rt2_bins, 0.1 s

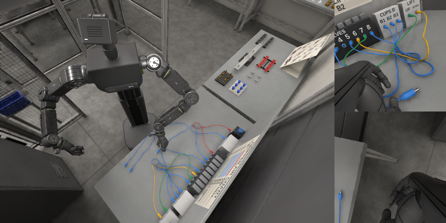R 372 -339 135, 9 93 -36, 29 -37 -88, 10, tips 14 23 91, 14 55 92, 6 37 62, -8 34 55, -18 33 50. L 448 158 33, 17 -31 -93, -87 -49 0, 10, tips 14 -24 91, 15 -55 91, 6 -36 62, -8 -34 55, -18 -33 50. Base. Camera 724 119 1160, -45 13 -89, 24 97 2

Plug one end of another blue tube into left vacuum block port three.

0 128 128 128 128 128 128 223 128 128 128 128 128 128 128 128 128 128 128 128 128 128 128 129 128 126 128 128 128 224 128 128 128 128 128 128 128 128 128 128 128 128 128 128 128 128 128 128
